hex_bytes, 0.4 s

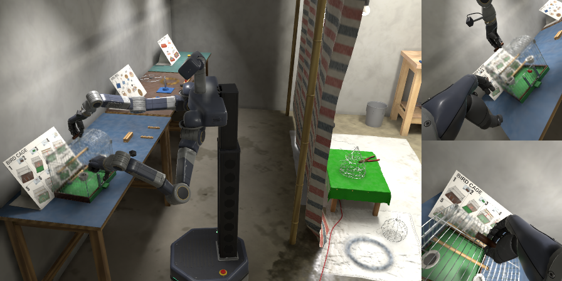R -703 866 1755, -5 100 1, -96 -5 26, 14, tips 15 31 124, 21 60 125, 4 60 126, -13 61 122, -28 56 109. L -518 925 1467, -33 91 26, 72 42 -56, 57, tips 14 -11 124, 24 -83 125, 7 -82 125, -10 -41 66, -21 -39 60. Base. Camera 1185, 0 46 89, 100 1 0

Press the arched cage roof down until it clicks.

800800800800800800A9A7FD7AA80180087B8008008798008008777F38008B38008038037FD80080080067B800800800800800800800800800800800800800800800800800800
